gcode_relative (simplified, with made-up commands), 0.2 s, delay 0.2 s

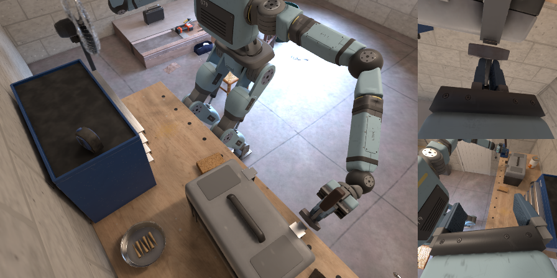R 450 -35 559, -18 92 -35, 95 26 19, 94. L 484 931 217, 99 -9 -10, 9 100 0, 12. Camera 902 957 924, -37 -48 -79, -79 61 0

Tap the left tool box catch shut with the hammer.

T1 G91 G1 X-0.1 Y0.4 Z0.0
T2 G91 G1 X33.9 Y-3.1 Z0.2 A0.0 B0.0 C0.0 S0.0
